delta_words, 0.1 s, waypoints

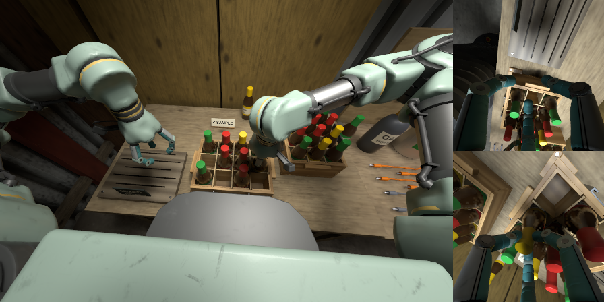R 125 434 289, 14 95 27, -99 15 -4, 20, tips 0 -20 145, 14 7 145, -17 9 145. L -211 378 261, 1 100 0, -65 0 76, 50, tips 0 33 147, 28 -16 146, -28 -17 146. Base. Camera 627, 0 82 57, 100 0 0

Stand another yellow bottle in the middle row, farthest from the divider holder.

R left 1 down 1 near 1 tipaway 0 close 15t498529481i488490493m530471469 L right 0 open 1t500499499i500500500m500500501 B500499500
